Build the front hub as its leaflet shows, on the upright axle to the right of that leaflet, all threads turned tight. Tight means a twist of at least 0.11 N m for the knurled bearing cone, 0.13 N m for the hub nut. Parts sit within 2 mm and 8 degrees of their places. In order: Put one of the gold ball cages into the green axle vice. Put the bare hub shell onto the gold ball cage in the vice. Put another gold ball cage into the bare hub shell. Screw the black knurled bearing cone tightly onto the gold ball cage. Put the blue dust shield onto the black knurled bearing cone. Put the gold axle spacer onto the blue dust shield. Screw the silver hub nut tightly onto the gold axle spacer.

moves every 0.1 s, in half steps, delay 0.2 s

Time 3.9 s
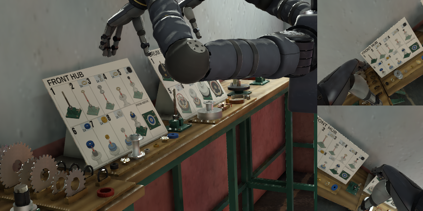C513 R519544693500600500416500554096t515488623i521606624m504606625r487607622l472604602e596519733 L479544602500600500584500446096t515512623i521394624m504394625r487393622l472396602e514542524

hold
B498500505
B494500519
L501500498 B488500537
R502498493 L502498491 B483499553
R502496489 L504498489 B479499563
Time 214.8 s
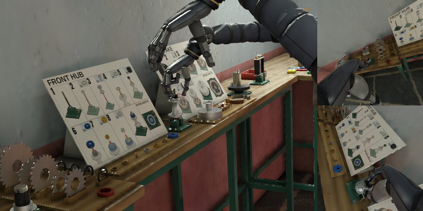C513 R510596712499600500401499490028t515527624i525571626m507570626r490541566l479539559e610551745 L512544532500600500599500488096t515512623i521394624m504394625r487393622l472396602e577542479

R465502473m500499500
R484498440i500499500m500501500
R506496431 L500502492
R528498444t507503500
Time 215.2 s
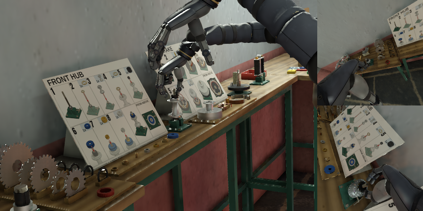C513 R505597711500600500400500491027t508524624i523566625m506566625r490541566l479539559e604551743 L511544534500600500599500488096t515512623i521394624m504394625r487393622l472396602e577542479

R536498469t512507500 L503500495
R522500515t504503499
R502500545t500501500 L500500502
R493502539t499500500
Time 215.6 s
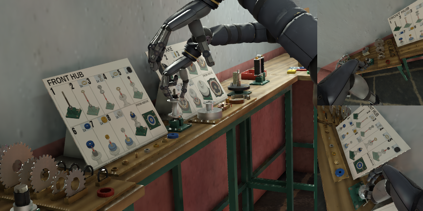C513 R510597704500600500400500491024t516527624i524566625m506567625r490541566l479539559e606551744 L512544533500600500599500488096t515512623i521394624m504394625r487393622l472396602e577542479

R494504518
R497502503
Rm500499500
R500500498
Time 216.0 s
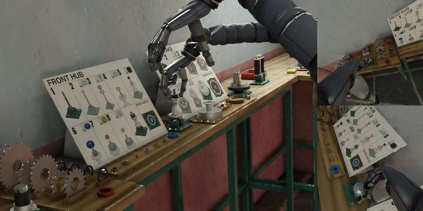C513 R509597709500600500400500491025t515527624i524566625m506567625r490541566l479539559e607551744 L512544533500600500599500488096t515512623i521394624m504394625r487393622l472396602e577542479

hold
hold
hold
Rm500501500
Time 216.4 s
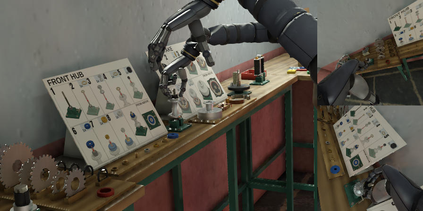C513 R509597709500600500400500491024t515527624i524566625m506566625r490541566l479539559e607551744 L512544533500600500599500488096t515512623i521394624m504394625r487393622l472396602e577542479

R500502500
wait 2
Rt500504500i500496500m500497500
R500500502t500505500m500496500
Ri500495500m500496500
